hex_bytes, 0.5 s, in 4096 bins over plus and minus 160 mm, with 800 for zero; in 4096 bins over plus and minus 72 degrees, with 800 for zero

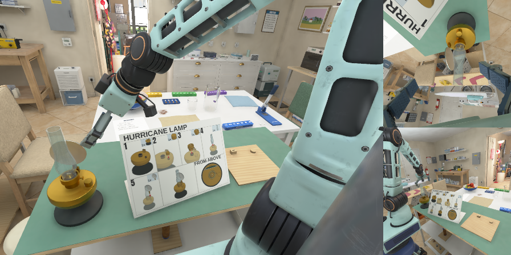R -249 284 460, -62 75 21, 3 29 -96, 138. Base. Camera 635, 4 51 86, 100 -8 0

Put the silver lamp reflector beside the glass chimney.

done
